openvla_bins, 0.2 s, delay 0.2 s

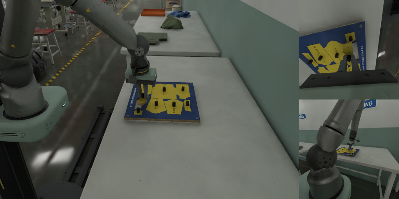R -27 -21 979, 5 72 69, -98 -9 17, 12. Base. Camera 541, 0 -87 -49

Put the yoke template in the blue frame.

126 134 133 129 126 127 0 128 128 128
